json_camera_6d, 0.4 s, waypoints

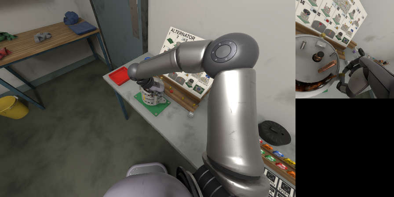R 50 -18 578, 0 58 81, 100 -5 4, 3, tips 13 26 91, 15 47 92, 5 36 55, -8 34 50. Base. Head -6 54. Camera 614, 0 -58 -81
{"arm": {"position": [0.050, -0.018, 0.578], "rotation": [-0.064, -0.813, 0.578, 0.998, -0.052, 0.038], "gripper": 0.003, "thumb": [0.013, 0.026, 0.091], "index": [0.015, 0.047, 0.092], "middle": [0.005, 0.036, 0.055], "ring": [-0.008, 0.034, 0.050]}, "base": [0.000, 0.000, 0.000], "head": [-0.098, 0.949]}

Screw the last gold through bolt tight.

{"arm": {"position": [0.049, -0.019, 0.580], "rotation": [-0.557, -0.676, 0.483, 0.831, -0.455, 0.321], "gripper": 0.008, "thumb": [0.013, 0.022, 0.090], "index": [0.015, 0.051, 0.092], "middle": [0.005, 0.036, 0.056], "ring": [-0.008, 0.034, 0.051]}, "base": [0.000, 0.000, 0.000], "head": [-0.097, 0.948]}
